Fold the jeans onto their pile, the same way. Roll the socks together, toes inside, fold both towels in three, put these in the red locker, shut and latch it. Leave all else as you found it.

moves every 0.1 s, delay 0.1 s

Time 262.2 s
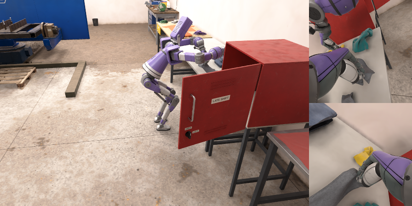C530 R701700798499600500600501507000t516542622i520557625m504556625r488553622e612664762 L641700833500600500441500581000t515457623i521444625m504446624r488449622e621665927

R491483491500504500500 L498483497500504500500
R490489495500506500500 L499488500500505500500
R489492500500507500500 L499493504500507500500
R488494502500507500500 L498494508500507500500
R487495505499507500500 L497494512500507500500
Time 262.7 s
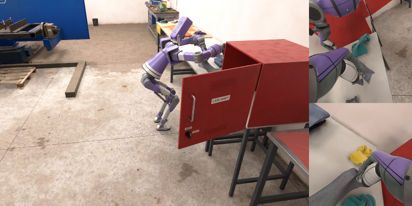C530 R696694796500600500600500497000t516542622i520557625m504556625r488553622e608662759 L640694834500600500449500586000t515457623i521445625m504446624r488449622e621663928

R486495507500507501500 L496495516500507500500
R486495509500506501500 L497496519500507500500
R486495511500507500500 L496496522500507500500
R485496514500507500500 L495496526500507500500e493502525
R483497516500507501500 L495496530500507501500
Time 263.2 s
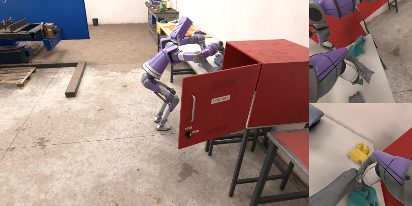C530 R688691801500600500599500484000t516542622i520557625m504556625r488553622e607661758 L638691845500600500461500592000t515457623i521445625m504446624r488449622e619665938

R483497519500507501500 L495497533500507501500
R482497522500507501500 L494498536500507500500
R481498525500506500500 L494498539501507500500
R481498526500506500500e507490509 L493498541501507500500
R480498529500507501500 L493498544500507501500
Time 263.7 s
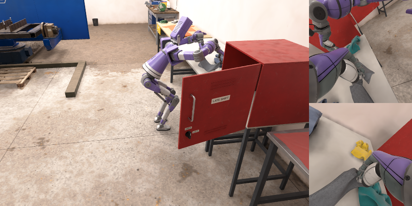C530 R678690813500600500596500472000t516542622i520557625m504556625r488553622e609658761 L635690864500600500474500596000t515457623i521445625m504446624r488449622e612669955

R478498532500507501500 L492499548500507501500e476507535
R480499531500506500500 L493499546501506501500
R485500525499505500500 L494499535501504500500
R490501516500503501500 L497500522500503500500
R496501507500501501500 L499501510
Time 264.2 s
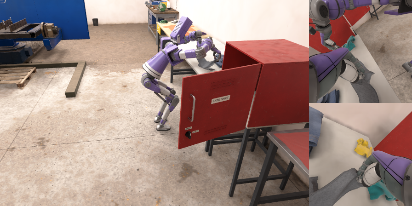C530 R669690827500600500593500462000t516542622i520557625m504556625r488553622e615653768 L631690885501600499483501599000t515457623i521445625m504446624r488449622e601673969

L500500502
L500500499501500501500
hold
hold
hold
